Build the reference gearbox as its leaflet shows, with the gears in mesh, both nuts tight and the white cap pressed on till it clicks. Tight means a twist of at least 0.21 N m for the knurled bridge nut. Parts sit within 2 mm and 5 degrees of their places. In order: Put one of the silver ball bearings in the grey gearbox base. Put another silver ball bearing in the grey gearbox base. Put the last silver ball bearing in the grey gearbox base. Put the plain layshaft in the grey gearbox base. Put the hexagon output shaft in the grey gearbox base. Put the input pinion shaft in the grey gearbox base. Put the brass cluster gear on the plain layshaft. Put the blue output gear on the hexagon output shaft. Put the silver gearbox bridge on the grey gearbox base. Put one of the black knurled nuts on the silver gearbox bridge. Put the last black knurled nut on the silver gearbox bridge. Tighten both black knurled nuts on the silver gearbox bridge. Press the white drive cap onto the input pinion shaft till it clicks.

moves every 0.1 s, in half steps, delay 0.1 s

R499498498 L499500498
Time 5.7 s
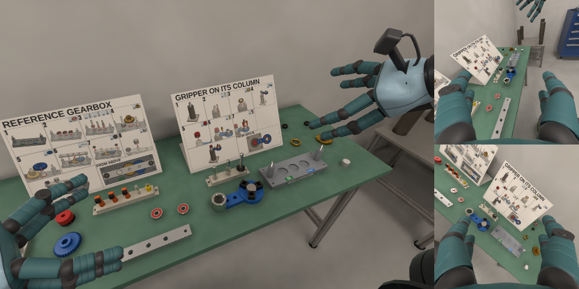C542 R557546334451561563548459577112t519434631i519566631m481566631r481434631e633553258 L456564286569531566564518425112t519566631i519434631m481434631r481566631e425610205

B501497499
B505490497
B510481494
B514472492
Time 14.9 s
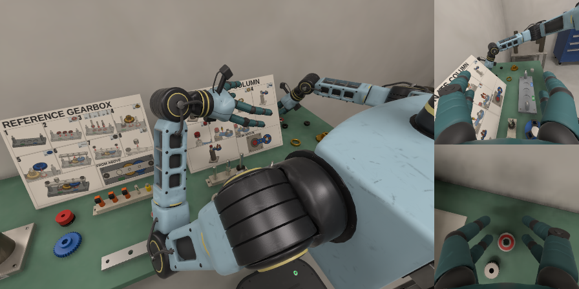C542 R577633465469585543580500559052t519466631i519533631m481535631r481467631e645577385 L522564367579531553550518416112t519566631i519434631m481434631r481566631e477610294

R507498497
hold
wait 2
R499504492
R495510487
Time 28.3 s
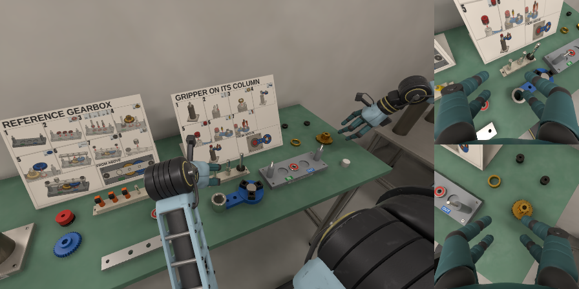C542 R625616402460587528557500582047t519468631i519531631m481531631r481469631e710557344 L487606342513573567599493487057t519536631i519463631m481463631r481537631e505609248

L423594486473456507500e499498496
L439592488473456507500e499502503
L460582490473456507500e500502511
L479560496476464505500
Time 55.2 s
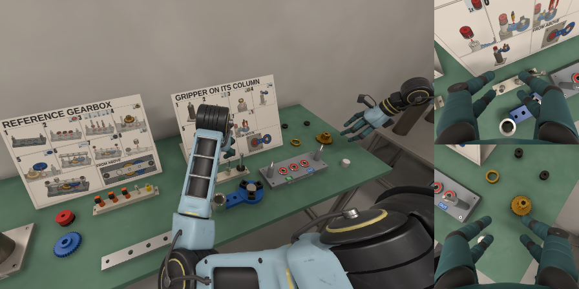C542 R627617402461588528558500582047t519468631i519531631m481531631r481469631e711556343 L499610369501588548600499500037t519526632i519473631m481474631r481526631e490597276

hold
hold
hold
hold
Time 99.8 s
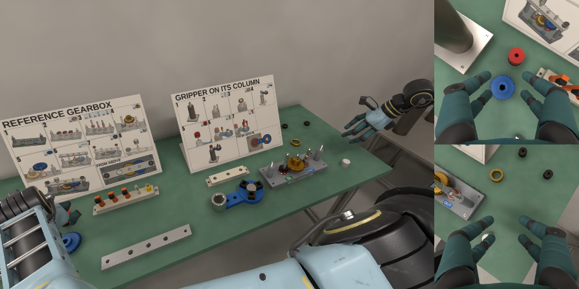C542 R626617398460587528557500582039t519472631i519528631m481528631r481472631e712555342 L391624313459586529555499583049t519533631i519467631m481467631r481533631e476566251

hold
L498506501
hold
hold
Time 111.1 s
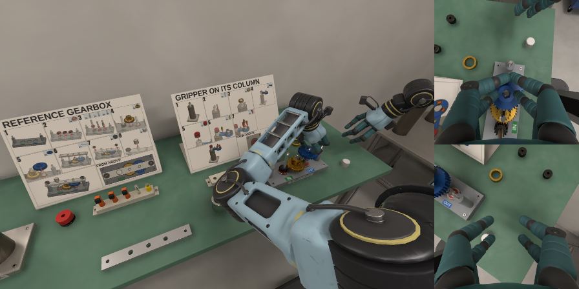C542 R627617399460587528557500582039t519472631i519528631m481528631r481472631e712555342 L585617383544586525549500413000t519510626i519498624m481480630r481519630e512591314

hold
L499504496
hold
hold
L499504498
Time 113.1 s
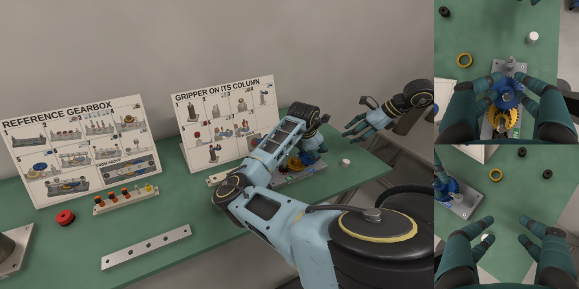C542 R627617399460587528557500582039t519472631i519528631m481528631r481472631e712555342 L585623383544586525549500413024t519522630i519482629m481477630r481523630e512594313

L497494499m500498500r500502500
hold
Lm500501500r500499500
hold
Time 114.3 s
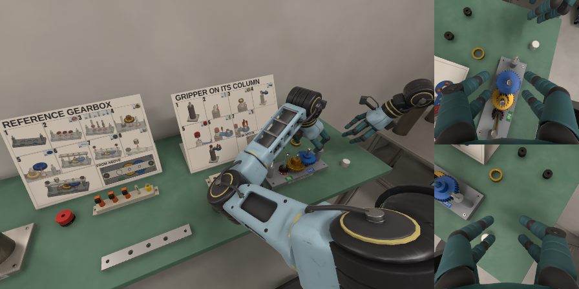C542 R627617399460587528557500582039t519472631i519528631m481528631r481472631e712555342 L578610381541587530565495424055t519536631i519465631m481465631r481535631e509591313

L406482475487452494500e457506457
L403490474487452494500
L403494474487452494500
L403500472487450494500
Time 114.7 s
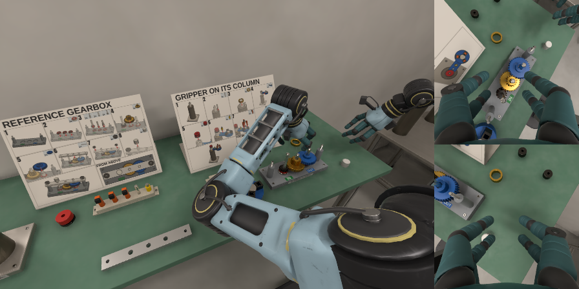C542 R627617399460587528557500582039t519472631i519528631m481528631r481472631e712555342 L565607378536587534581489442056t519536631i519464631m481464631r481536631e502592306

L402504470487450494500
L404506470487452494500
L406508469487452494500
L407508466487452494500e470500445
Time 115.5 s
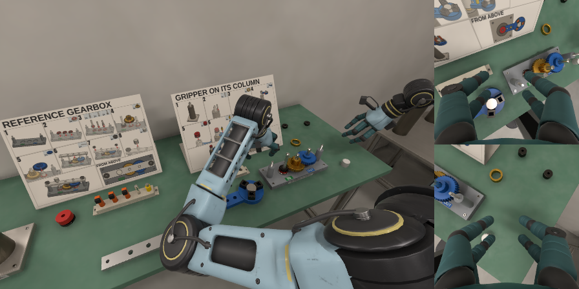C542 R627617399460587528557500582039t519472631i519528631m481528631r481472631e712555342 L532609368522590538597478498056t519536631i519464631m481464631r481536631e489592288

L410508458487452494500
L411508456487452494500
L412508453487452494500
L413508451488450496500
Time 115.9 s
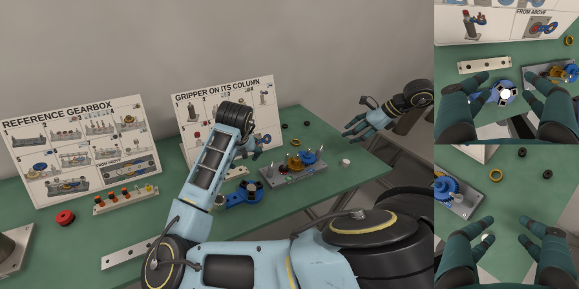C542 R627617399460587528557500582039t519472631i519528631m481528631r481472631e712555342 L518610362515592536593475526056t519536631i519464631m481464631r481536631e484589278

L415508448488450496500e485480441
L416508447488452496500
L418508447487452494500
L419508444487452494500
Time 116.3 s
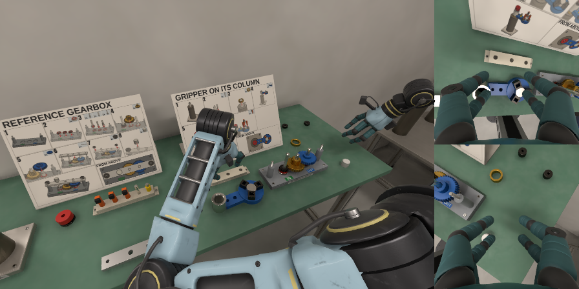C542 R627617399460587528557500582039t519472631i519528631m481528631r481472631e712555342 L503612354508594533582475552056t519536631i519464631m481464631r481536631e481586267

L421508441487452494500
L422508439488452496500
L423508438488452496500
L425508437487452494500e494456447
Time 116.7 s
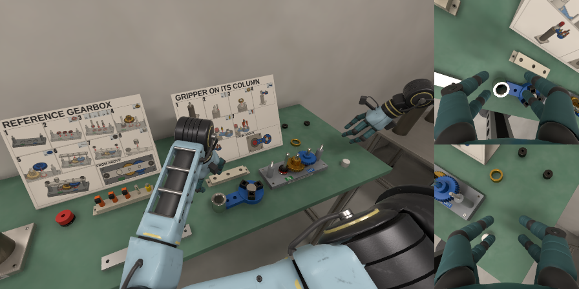C542 R627617399460587528557500582039t519472631i519528631m481528631r481472631e712555342 L490613345503596528564477573056t519536631i519464631m481464631r481536631e479580257

L425508437487452494500
L426510435487452494500
L428510434487452494500
L430512433488452496500
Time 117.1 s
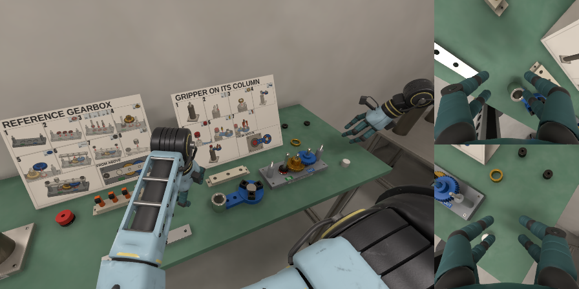C542 R627617399460587528557500582039t519472631i519528631m481528631r481472631e712555342 L478615335500598522541480589056t519536631i519464631m481464631r481536631e478572248

L429514431486452497500
L431518429485452495500
L431522429485452495500
L433526430487450494500
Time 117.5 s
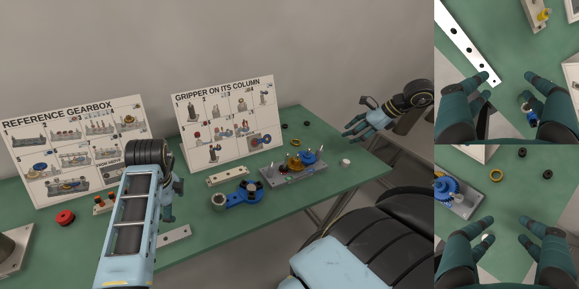C542 R627617399460587528557500582039t519472631i519528631m481528631r481472631e712555342 L466617324498599515515486598056t519536631i519464631m481464631r481536631e480573242

L436532433487450494500
L440542436485452495500
L444550441485452495500
L458556454486452497500
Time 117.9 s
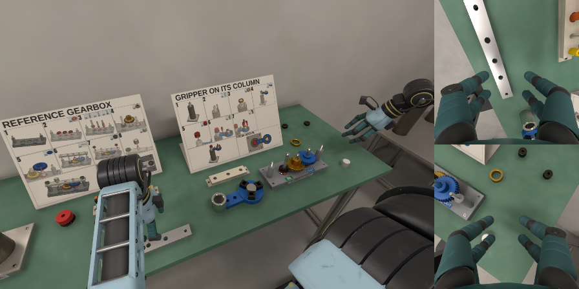C542 R627617399460587528557500582039t519472631i519528631m481528631r481472631e712555342 L455623314499600507487493599056t519536631i519464631m481464631r481536631e483577239

L472556468488454496500
L486542482490466497500
hold
hold
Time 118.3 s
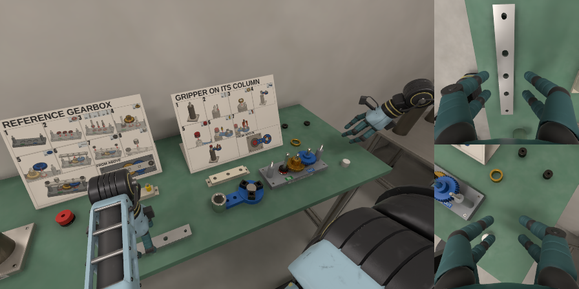C542 R627617399460587528557500582039t519472631i519528631m481528631r481472631e712555342 L450631309500600501464500593056t519536631i519464631m481464631r481536631e483579239

hold
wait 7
L503500501
Le503508501
hold
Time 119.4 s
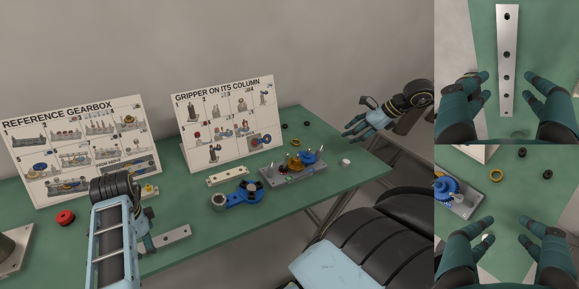C542 R627617399460587528557500582039t519472631i519528631m481528631r481472631e712555342 L450632308500600500463500593056t519536631i519464631m481464631r481536631e483579239

hold
hold
hold
L501512497t500498500i500503500m500503500r500497500
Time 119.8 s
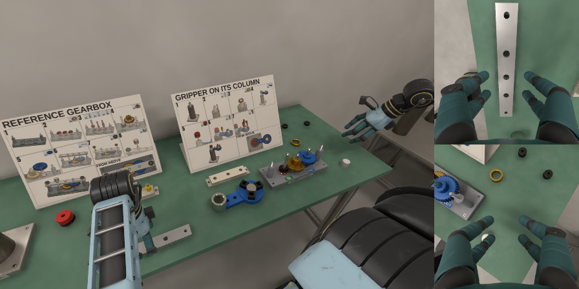C542 R627617399460587528557500582039t519472631i519528631m481528631r481472631e712555342 L451632309500600500463500593056t519536631i519464631m481464631r481536631e484580240

L501524497t500490499i500515498m500515498r500485498
L501532497t500497500i500504500m500504500r500496500
L502534499t500488498i500517497m500517497r500483497
L502532499t500501501i500497501m500497501r500503501
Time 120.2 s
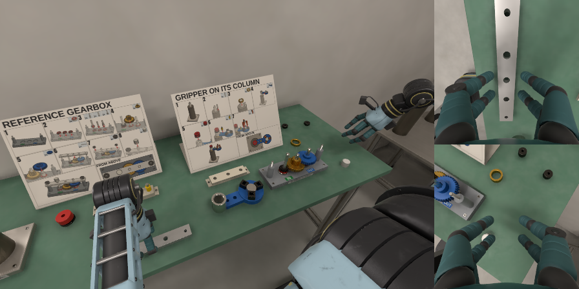C542 R627617399460587528557500582039t519472631i519528631m481528631r481472631e712555342 L451636308500600500463500593042t519530631i519472630m481472631r481528631e484580240

L504530499
Lt500505501
L501510497t500495500i500504501m500504500r500496500
L501504497t500489500i500509500m500505500r500495500
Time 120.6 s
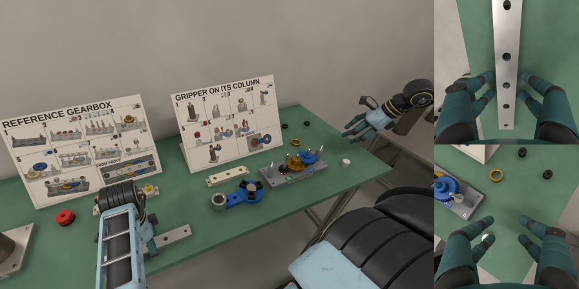C542 R627617399460587528557500582039t519472631i519528631m481528631r481472631e712555342 L451640309500600500463500593044t519530631i519470631m481470631r481530631e484581240

L502504499t500492500i500507500
L502502499t500494500i500506500m500505500r500495500
Lt500500499i500501500m500505500r500495500
L501500497t500498499i500502499m500501499r500499499
Lt500489497i500515495m500513496r500487496
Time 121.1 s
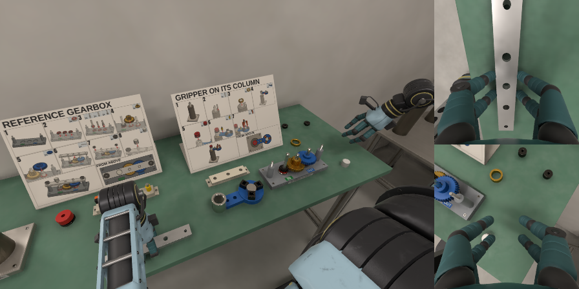C542 R627617399460587528557500582039t519472631i519528631m481528631r481472631e712555342 L451641308500600500463500593031t519524631i519476631m481476631r481524631e484581240

Lt500481493i500527489m500525490r500475490
Lt500475489i500534483m500533484r500467484
Lt500477490
Li500534484
Lr500469485
Lt500478491
L504484500
L510460503
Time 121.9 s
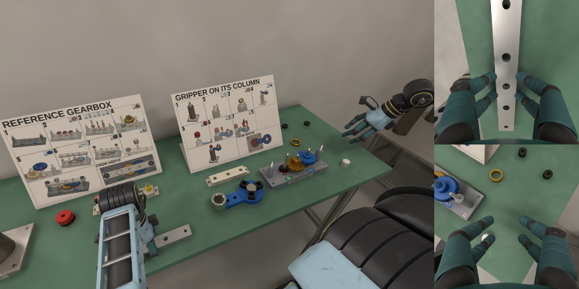C542 R627617399460587528557500582039t519472631i519528631m481528631r481472631e712555342 L451641308500600500463500593028t519521630i519478631m481478631r481521630e484581240

L527434515
L555418530
L583414546
L602422556
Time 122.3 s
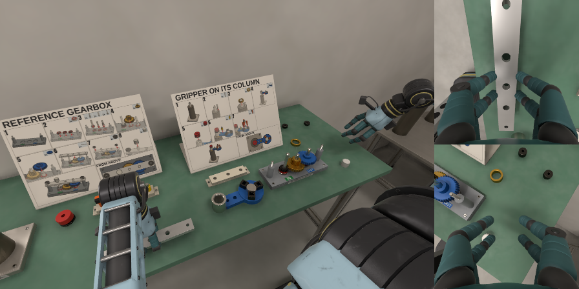C542 R626617398460587528557500582039t519472631i519528631m481528631r481472631e712555342 L453634310500600500463500593028t519521630i519477631m481478631r481521630e484580240

L616434564
L621444566e470462549
L624452567e477488561
L624458567e486516577
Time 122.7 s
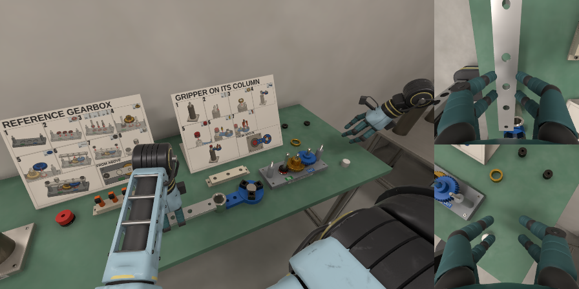C542 R627617399460587528557500582039t519472631i519528631m481528631r481472631e712555342 L472622321499600500463500593028t519521630i519478631m481478631r481521630e480575245

L626462568e493532591
L628464572e497530605
L628464574e500520614
L628466574e505512621
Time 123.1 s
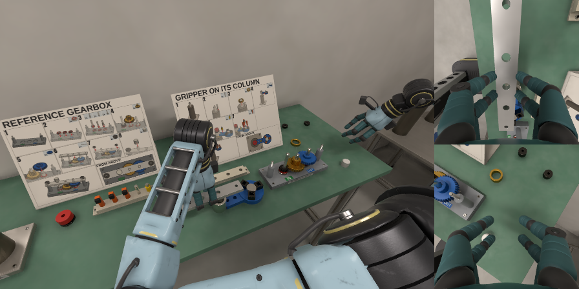C542 R627617399460587528557500582039t519472631i519528631m481528631r481472631e712555342 L492616332500600499462500593028t519521630i519478631m481478631r481521630e478578259

L628466572e509498626
L628466572e514486628
L628464572e522472629
L629464569e528456629
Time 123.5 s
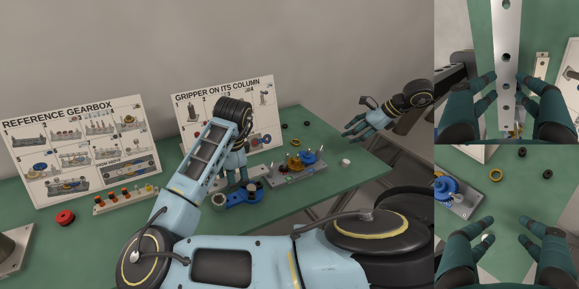C542 R627617399460587528557500582039t519472631i519528631m481528631r481472631e712555342 L512611344500600500463500593028t519521630i519478631m481478631r481521630e480579279

L629466569e539446629
L629466569e545436622
L627468570e556430618
L627472570e566422611
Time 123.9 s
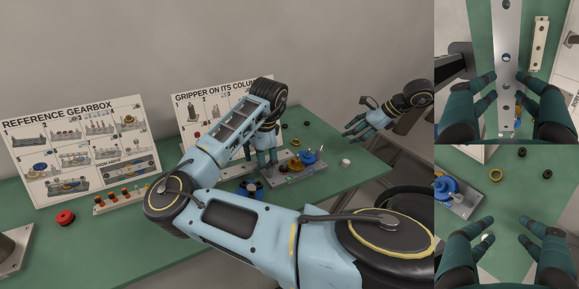C542 R627617399460587528557500582039t519472631i519528631m481528631r481472631e712555342 L533606355500600499463501593028t519521630i519478631m481478631r481521630e485572300

L627478570e578426604
L628484572
L623498569
L617518565
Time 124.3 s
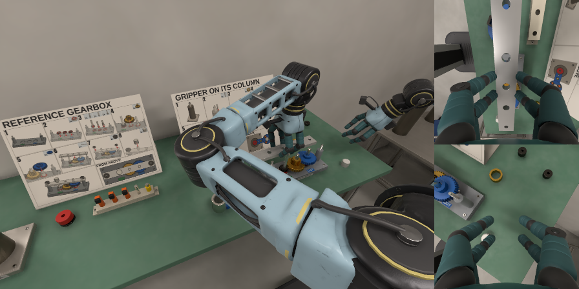C542 R627617399460587528557500582039t519472631i519528631m481528631r481472631e712555342 L554602367500600499463501593028t519521630i519478631m481478631r481521630e497561317

L594536551
L563548533
L535542516
L513528506
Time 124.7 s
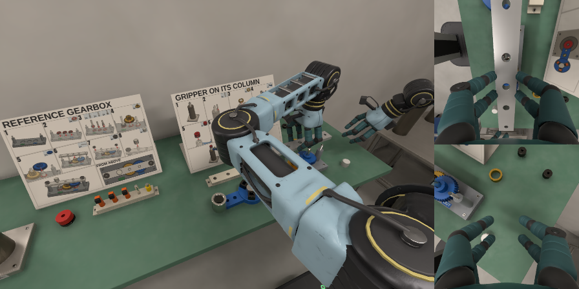C542 R627617399460587528557500582039t519472631i519528631m481528631r481472631e712555342 L570607376500600499463501593028t519521630i519478631m481478631r481521630e512561327

L504512500
hold
hold
hold
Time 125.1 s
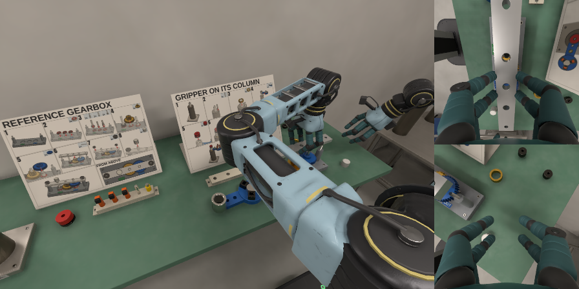C542 R627617399460587528557500582039t519472631i519528631m481528631r481472631e712555342 L572611377500600500463500593028t519521630i519478631m481478631r481521630e514562327

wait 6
L496496495
hold
hold
hold
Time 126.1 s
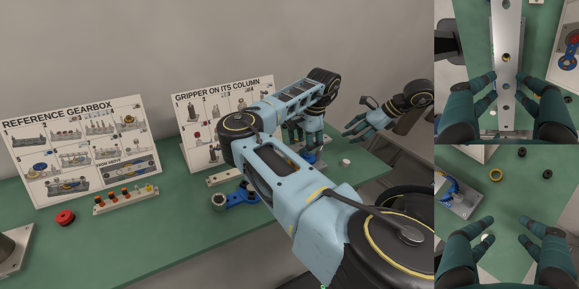C542 R627617399460587528557500582039t519472631i519528631m481528631r481472631e712555342 L572611377500600500463500593028t519521630i519478631m481478631r481521630e513562327

hold
L499500498500502500500
L500504500
L500514500
L499524498500502500500
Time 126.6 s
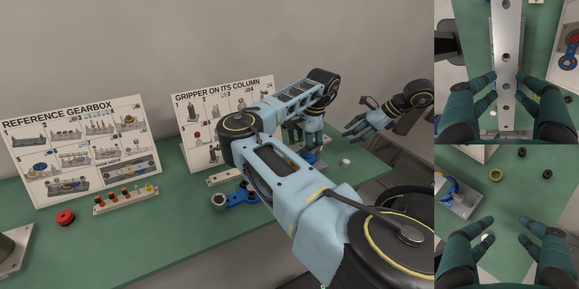C542 R627617399460587528557500582039t519472631i519528631m481528631r481472631e712555342 L572611377500600500463500593028t519521630i519478631m481478631r481521630e513562327

L499530498
L499532496
L499522498
Lt500479492i500534483m500533484
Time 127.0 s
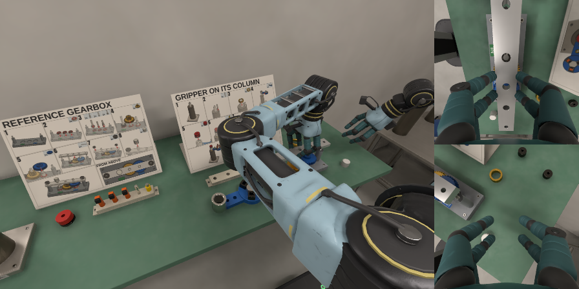C542 R627617399460587528557500582039t519472631i519528631m481528631r481472631e712555342 L572616377500600500464501593028t519521630i519477631m481478631r481521630e514564327

hold
hold
hold
L499508496
L499516496
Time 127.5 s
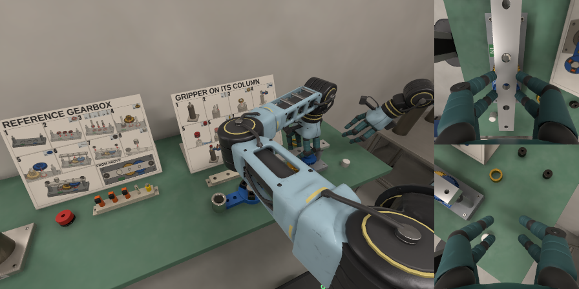C542 R627617399460587528557500582039t519472631i519528631m481528631r481472631e712555342 L572617377500600500464500593028t519521630i519478631m481478631r481521630e514565327

L499522496
L499524498
L499516498
hold
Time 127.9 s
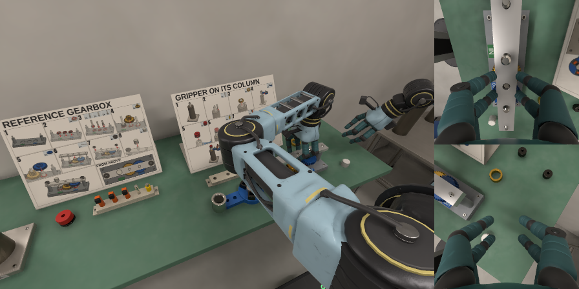C542 R627617399460587528557500582039t519472631i519528631m481528631r481472631e712555342 L572621377500600499464501593028t519521630i519478631m481478631r481521630e514567327

hold
hold
L499500498t500481493i500531485m500530486r500471487
L499502498t500491497i500515495m500514495r500486495
Lt500501500i500499500m500499500r500501500
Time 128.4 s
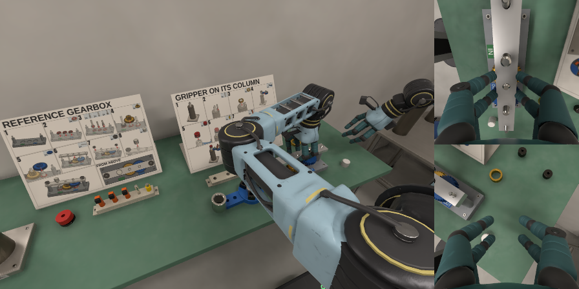C542 R627617399460587528557500582039t519472631i519528631m481528631r481472631e712555342 L572622377500600500464500593028t519521630i519477631m481478631r481521630e514567327

Lt500503500i500497500m500497500r500503500
L499494496t500504500i500496500m500496500r500504500
L499492496t500506500i500495500m500494500r500506500
Lm500496500
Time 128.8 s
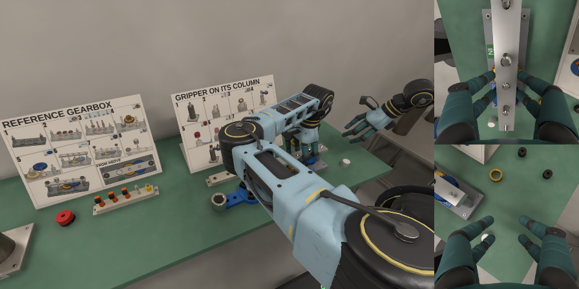C542 R627617399460587528557500582039t519472631i519528631m481528631r481472631e712555342 L572622377500600500464500593035t519525631i519474631m481474631r481525631e514567327

hold
L499496498
hold
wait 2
R494506517500506500500t500495500i500506500m500505500r500495500 L493476494500506504500
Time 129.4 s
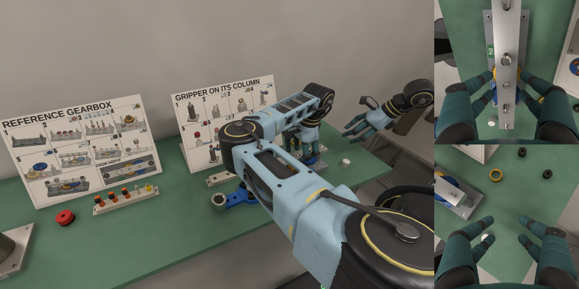C542 R627617399460587528557500582039t519472631i519528631m481528631r481472631e712555342 L572621377500600500464500593042t519529631i519471631m481471631r481529631e514567327

R488514539500510500500 L484454487499512509500
R478518569500514500500i500505500 L457436472501520514500
R468518592502516499500 L427434458500524517500
R461514608503518501500 L402444442499526520500
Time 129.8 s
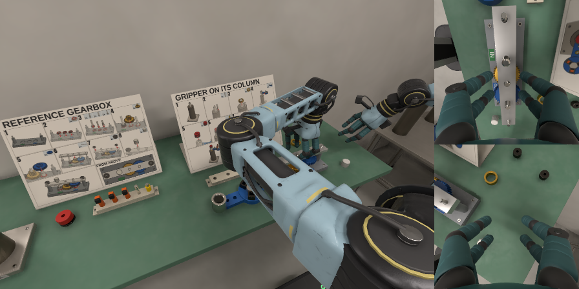C542 R626619404461587529560500580049t519468631i519532631m481532631r481468631e709559346 L569616376496600500469499595042t519529631i519471631m481471631r481529631e512564326

R455512615503518501500e429548571 L387460433498528522500
R454510617503518501500 L379474430498528522500e415464439
R452512618504518500500 L377484429498528522500e416458430
R452512618504518500500 L376492427496528523500e418462423
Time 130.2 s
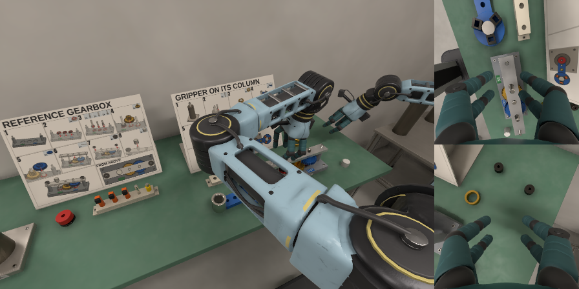C542 R619622423463587532567501574050t519467631i519533631m481533631r481467631e699567357 L552608367485599503484495599042t519529631i519471631m481471631r481529631e499558319

R454514617504518500500 L375498425496528523500
R457516612504518500500 L375500425496528523500
R460518600504516500500 L375502425498528522500
R467522578504518500500 L377506424498526522500
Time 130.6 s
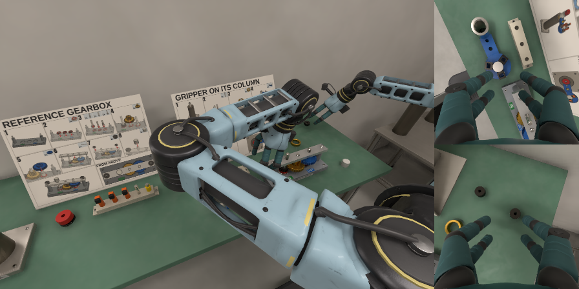C542 R612624442466587536574501567050t519467631i519533631m481533631r481467631e684572367 L532607356474596506501494600042t519529631i519471631m481471631r481529631e486553305

R477522556504516500500 L378510426496526523500
R487516533504512500500 L383514428496526523500
L392516434496528523500
L413522444498528522500
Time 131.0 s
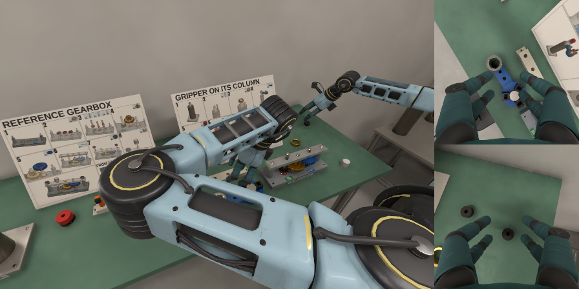C542 R608628453469587539579501561050t519467631i519533631m481533631r481467631e673574371 L511609345464593510516496599042t519529631i519471631m481471631r481529631e476553286

L438526458497526520500
L464520475498518516500
L484512487499510509500
hold
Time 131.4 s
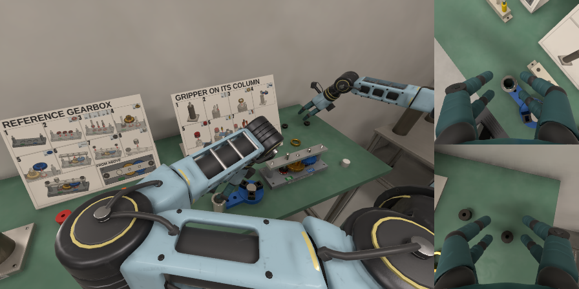C542 R608628454470586541580500560050t519467631i519533631m481533631r481467631e672575372 L499612338456588515530499595043t519529631i519471631m481471631r481529631e474555273

hold
hold
hold
R501508497 L500498500
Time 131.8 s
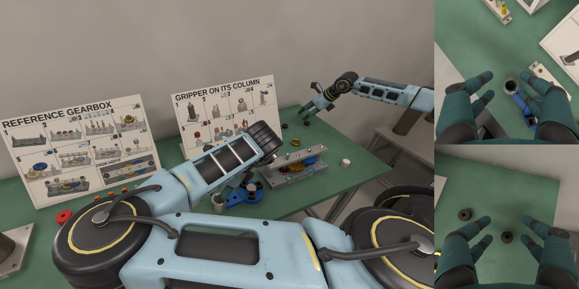C542 R608628454470586541580500560050t519467631i519533631m481533631r481467631e672575372 L499613337454588516532500595043t519529631i519471631m481471631r481529631e473555272

R501518497500502500500
R503526497
R503528497
R503524497
